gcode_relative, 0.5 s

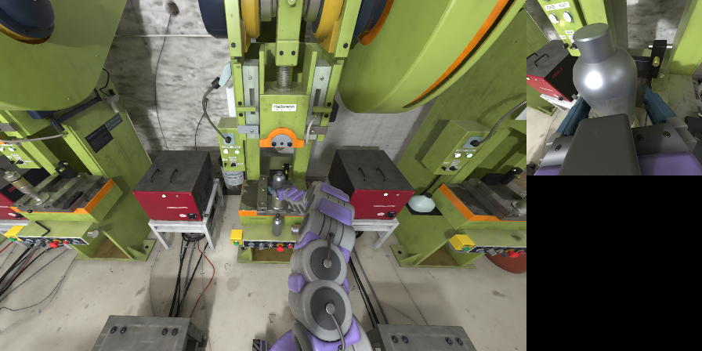R 802 57 165, 83 36 -43, 39 -92 0, 94. Base. Head 0 42. Camera 59 141 919, 74 0 -67, 0 -100 0

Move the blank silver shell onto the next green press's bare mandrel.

G91 G1 X-65.6 Y-29.0 Z11.3
